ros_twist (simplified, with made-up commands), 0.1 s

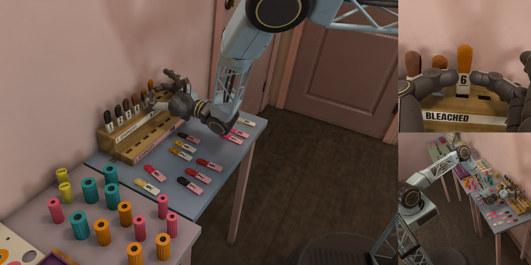R 897 -194 930, 94 -34 2, -34 -94 8, 15, tips 0 -21 158, 30 94 176, 0 17 160, -30 94 176. Camera 582 703 1464, 13 -79 -60, -98 -19 5

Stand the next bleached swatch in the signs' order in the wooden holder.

twist: {linear: {x: -0.001, y: 0.000, z: -0.035}, angular: {x: 0.00, y: 0.00, z: 0.00}}
gripper: {position: 0.000}
thumb: {thumb_x: 0.000, thumb_y: 0.000, thumb_z: 0.000}
index: {index_x: 0.000, index_y: 0.000, index_z: 0.000}
middle: {middle_x: 0.000, middle_y: 0.000, middle_z: 0.000}
ring: {ring_x: 0.000, ring_y: 0.000, ring_z: 0.000}
